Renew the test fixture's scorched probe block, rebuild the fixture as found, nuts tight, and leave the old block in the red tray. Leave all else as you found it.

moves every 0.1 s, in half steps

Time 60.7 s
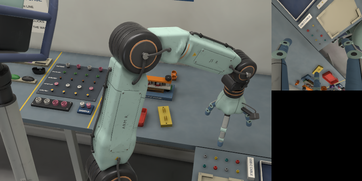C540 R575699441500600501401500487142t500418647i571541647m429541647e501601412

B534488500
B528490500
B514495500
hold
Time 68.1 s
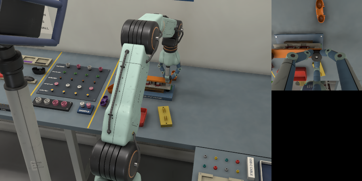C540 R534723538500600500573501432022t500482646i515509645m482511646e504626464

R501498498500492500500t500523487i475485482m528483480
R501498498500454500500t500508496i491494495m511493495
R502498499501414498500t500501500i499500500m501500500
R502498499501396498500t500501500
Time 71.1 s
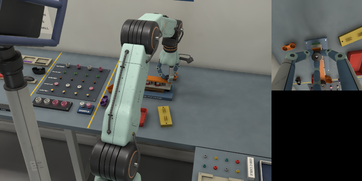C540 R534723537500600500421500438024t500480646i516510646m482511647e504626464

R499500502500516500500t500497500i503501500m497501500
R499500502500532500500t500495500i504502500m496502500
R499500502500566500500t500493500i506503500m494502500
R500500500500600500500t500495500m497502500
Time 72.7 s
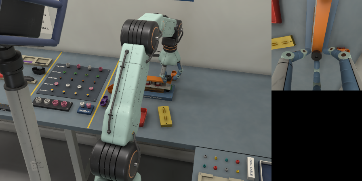C540 R534723538500600500566500575039t500472646i524514646m476514647e504626464

R500500500500616500500
R500500500500618500500
R500500500500618500500
R500500500500616500500
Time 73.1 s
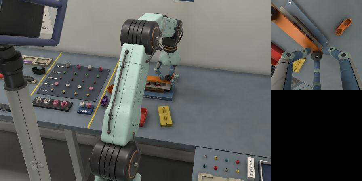C540 R534723538500600500600500496039t500472646i524514646m476514647e504626464

R500500500500616500500
R500500500498618499500
R500500500498618499500
R500500500501616498500
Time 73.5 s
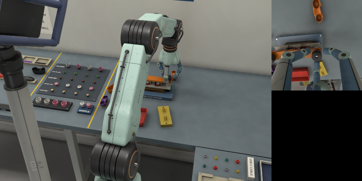C540 R534723538500600500559500419039t500472646i524514646m476514647e504626464

R501500498501616498500
R500500500500608500500
R500500500500566500500
R500500500500522500500
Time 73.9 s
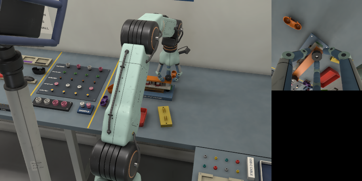C540 R534723538500600500491500400039t500472646i524514646m476514647e504626464

R500500500500504500500
hold
R500500500t500504500i496498500m505497499
hold
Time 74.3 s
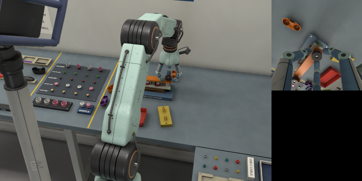C540 R534723538500600500489500401036t500474646i523513646m478513647e504626464

R500500500500496500500t500504500i496498500m505497500
R500500500500486500500t500504500i496498500m504498500
R500500500500472500500t500500501i500499500m500499500
R500500500500436500500t500510496i487492494m513492494
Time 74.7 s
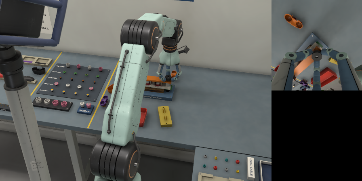C540 R534723538500600500507500400028t500478647i519511646m481511646e504626464

R500500500500400500500t500521489i474485483m526485483
R500498500500386500500t500526484i468481476m533482475
R500498500500384500500t500525485m533483475
R500498500500384500500i469482476m534484475
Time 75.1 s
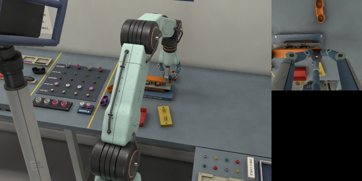C540 R534723538500600500580500440022t500481645i516510645m482507645e504626464

R500496500500382500500t500526484i467481474m536484473
R500496500499380502500i467481473m536483472
R502496501499382502500
R502496501500384500500
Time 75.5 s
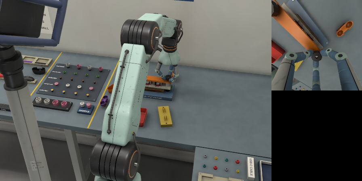C540 R534723538500600500597500525022t500481645i516509645m482507645e504626464

R502496501502382501500
R502496501500382500500t500527484m537484471
R502496501500380500500
R502496501500382500500
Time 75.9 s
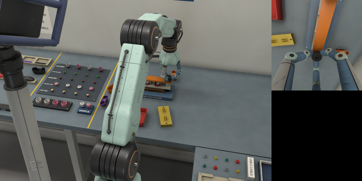C540 R534723538500600500541500591022t500481645i517509645m482508645e504626464

R502496501500382500500
R502496501500382500500
R501496502500384500500
R501496502500382500500
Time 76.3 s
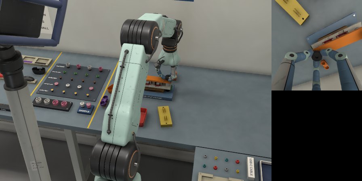C540 R534723537500600500454500589022t500481645i517509645m483508645e504626464

R499496502500382500500t500526484m536484472
R499496502500382500500
R499496502500382500500
R500496500500384500500
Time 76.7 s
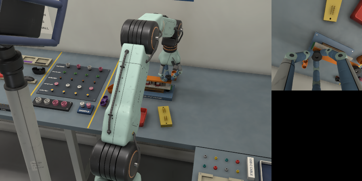C540 R534723538500600500402500520022t500482645i517509645m483508645e504626464

R500496500500382500500
R500496500500380500500
R500496500500390500500
R500496500500432500500
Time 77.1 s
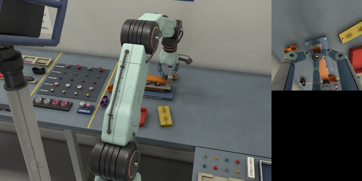C540 R534723538500600500419500442022t500482645i517509645m483508645e504626464

R500496500500476500500
Ri466481473m537484472
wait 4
R500494500
hold
hold
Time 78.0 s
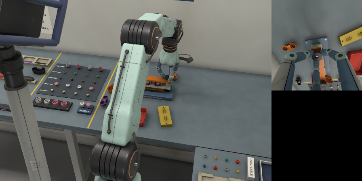C540 R534723538500600500421500439022t500482645i517509645m483509645e504626464

R500494500500502500500t500513494i480490489m521491489
R500494500500506500500t500499500i499500500m500499500
R501494498500514500500t500498500i501501500m498501500
R499496498501530498500t500496500i503502500m497501500
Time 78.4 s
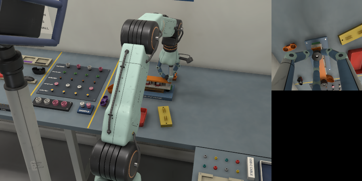C540 R534722538500600500418500443026t500480645i519510646m481510646e504626464

R498498499500566500500t500494500i504503499m495503499
R498500499500598500500t500492501i506504500m495504500
R500502500500614500500t500495501i504503501
R500500500500616500500m498502501
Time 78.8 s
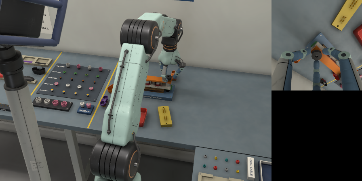C540 R534722538500600500400500505039t500472646i524514646m476513646e504626463

R500500500500618500500
R500500500500618500500
R500502500500616500500
R500500500500616500500
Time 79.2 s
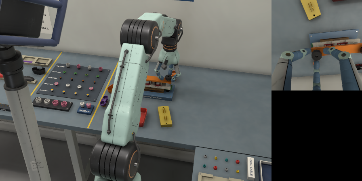C540 R534722538500600500442500581041t500472646i525514646m475514646e504626463

R500500500500616500500
R500500500500618500500
R500500500500618500500
R500500500500616500500
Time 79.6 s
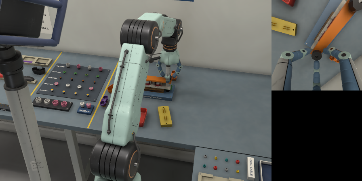C540 R534722538500600500526500596041t500472646i524514646m475514646e504626463

R500500500500618500500
R500500500500616500500
R500500500500616500500
R500500500500618500500
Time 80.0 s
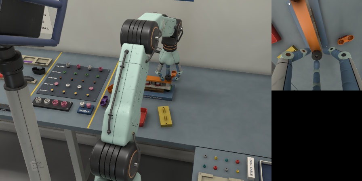C540 R534722538500600500592500540041t500472646i524514646m475514646e504626464

R500500500500618500500
R500500500501616498500
R500500500501618498500
R500500500500616500500
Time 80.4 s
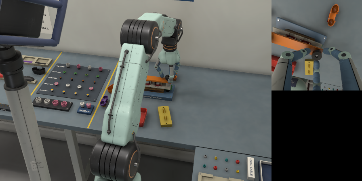C540 R534722538500600500588500453041t500472646i524514646m475514646e504626464

R500500500500616500500
R500500500500616500500
R500500500501618498500
R501500498501608498500
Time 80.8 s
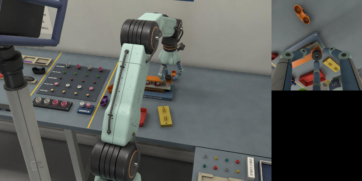C540 R534722538500600500519500402041t500472646i524514646m475514646e504626464

R498500499500566500500
R500500500500524500500
R500500500
hold
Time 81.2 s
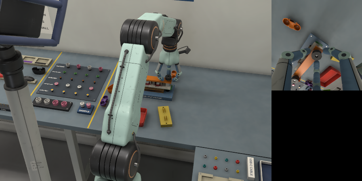C540 R534722537500600500489500401041t500472646i524514646m475514646e504626463

hold
hold
R500502500
R500504500
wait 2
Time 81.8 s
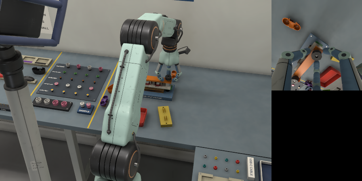C540 R534723537500600500489500401041t500472646i524514646m475514646e504626463

hold
Rt500504500i496497500m504498500
R500500500500496500500
R500500500500488500500i496497500m504498500
R500500500500472500500t500504501i496498500m504498500
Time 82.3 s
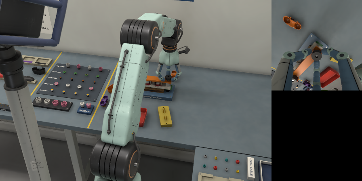C540 R534723537500600500496500400032t500476646i521512647m479512647e504626463

R500500500500436500500i496498500m504498500
R500500500500400500500t500504500
R499500502500386500500t500509496i487493494m512493494
R499500502499384502500t500519490i475485484m525486485
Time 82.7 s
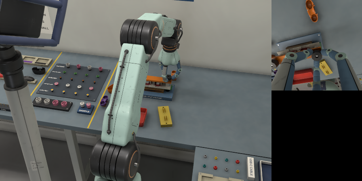C540 R534723538500600500565500424025t500480646i517511646m482510646e503626464

R500500500499382502500t500522488i472482480m529484480
R500498500500382500500t500519490i475484483m526485483
R498498499500382500500i477485484m525486483
R498498499500382500500t500518491i477485485m525486484
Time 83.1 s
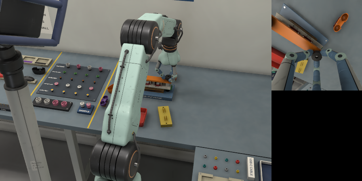C540 R534723538500600500600500503023t500480646i516511646m483510646e504626464

R500498500500384500500t500517491i478485485
R500498500499382502500
R500498500499382502500
R498498499500384500500
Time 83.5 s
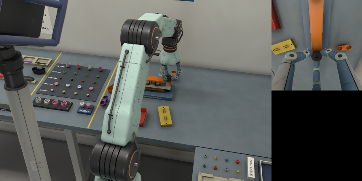C540 R534723538500600500560500580023t500480646i516510646m483509646e504626464

R498498499500384500500
R500498500500384500500
R500498500500382500500t500519490i477485484m526486483
R500498500500382500500
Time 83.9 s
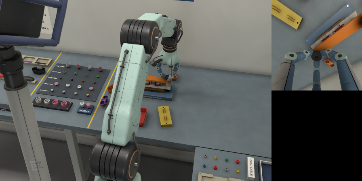C540 R534723538500600500475500597023t500480646i516510646m483509646e504626464

R500498500500382500500
R500498500500382500500
R500498500500382500500
R500498500500382500500
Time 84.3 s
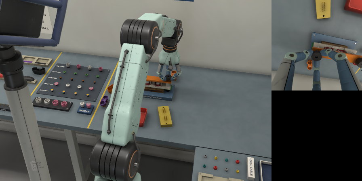C540 R534723538500600500409500541023t500480646i516510646m483509646e504626463

R500498500500382500500
R500498500500382500500
R500498500500382500500
R500498500500392500500
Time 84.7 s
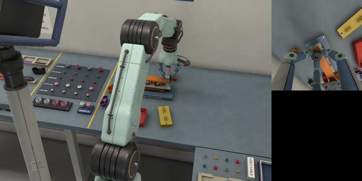C540 R534723537500600500411500455023t500480646i516510646m483509646e504626463

R500498500500432500500
R500498500500476500500
hold
hold
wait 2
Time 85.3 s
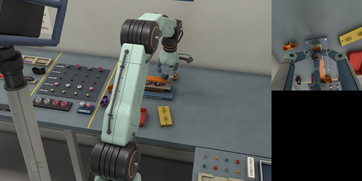C540 R534723537500600500421500438023t500480646i516510646m483510646e504626463

R500496500
Ri476484484m526485482
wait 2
R500496500500502500500t500510495i487492493m514492492
R500496500500506500500t500501500i499500500m501500500
R500496500500516500500t500498500i502501500m498501500
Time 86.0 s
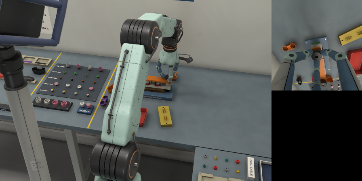C540 R534722538500600500419500441025t500479646i517511646m482510646e504626463

R500496500500530500500t500496500i503502500m497502500
R500498500500564500500t500494500i505503500m495502500
R500500500500600500500i506503500m495503500
R500502500498614499500i504502500
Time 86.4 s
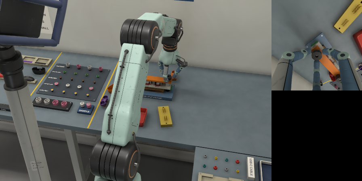C540 R534722538500600500400500495037t500473646i523513646m477513646e504626463

R500502500498616499500
R500500500500616500500
R500500500500618500500
R500500500500618500500
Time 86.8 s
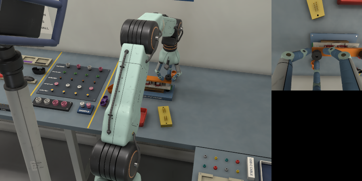C540 R534722538500600500433500574039t500473646i524514646m476514646e504626464

R500500500500618500500
R500500500500616500500
R500500500500618500500
R500500500500618500500
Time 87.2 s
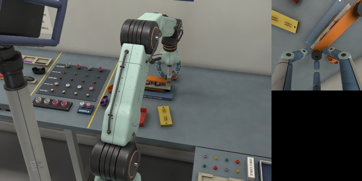C540 R534722538500600500516500599039t500473646i524514646m476514646e504626464

R500500500500618500500
R500500500500618500500
R500500500500618500500
R500500500500618500500
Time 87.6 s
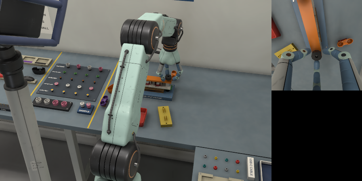C540 R534722538500600500587500549039t500473646i524514646m476514646e504626464

R501500498500616500500
R501500498500616500500
R500500500501616498500
R500500500501618498500
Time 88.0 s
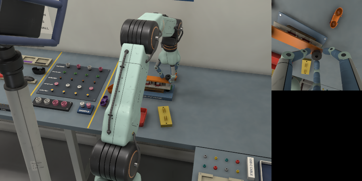C540 R534722538500600500593500464039t500473646i524514646m476514646e504626463

R500500500500618500500
R500500500500616500500
R500500500500616500500
R500500500500616500500
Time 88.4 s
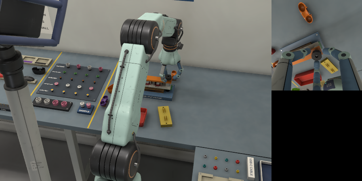C540 R534722537500600500530500405039t500473646i524514646m476514646e504626463

R500500500500608500500
R500500500500570500500
hold
hold
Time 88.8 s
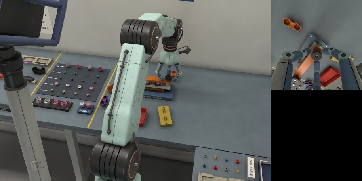C540 R534722537500600500489500401039t500473646i524514646m476514646e504626463

hold
hold
hold
R500502500
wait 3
Rt500504500i496498500m503498500
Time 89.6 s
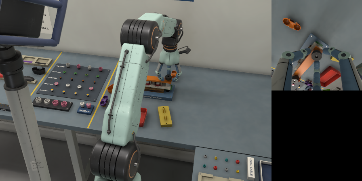C540 R534722537500600500489500401039t500473646i524514646m476514646e504626463

R500500500500496500500
R500500500500488500500t500504500i496498500m503498500
R500500500500472500500t500504500i496498500m504498500
R500500500500436500500t500504500i497498500
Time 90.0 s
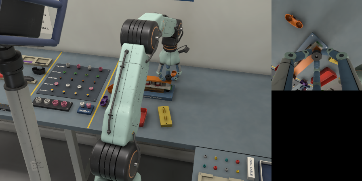C540 R534722537500600500507500400029t500478646i519512646m480512646e504626463

R500500500500402500500m504498500
R500500500500386500500t500506498i492495497m507496497
R500500500500382500500t500518490i477486485m523487486
R500500500500384500500t500529482i467480473m533481474
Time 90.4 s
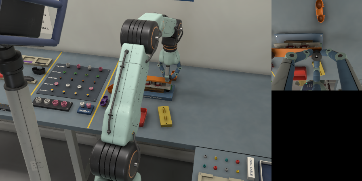C540 R534723538500600500580500440023t500480646i516511645m483509645e504626464

R500498500500382500500t500525485i471482478m529484479
R500498500500380500500t500523486i473481479m528485480
R500498500500382500500t500525486i472479478m530485479
R500496500499382502500t500526485i471478476m532484477
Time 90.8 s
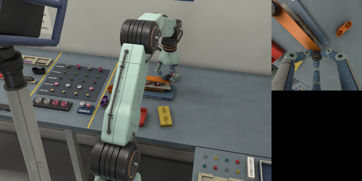C540 R534723538500600500597500526022t500481645i515511645m483509645e504626464

R500496500499382502500t500527484i470478474m533483475
R500498500500384500500
R500498500500384500500i470478475m532484476
R500496500500382500500
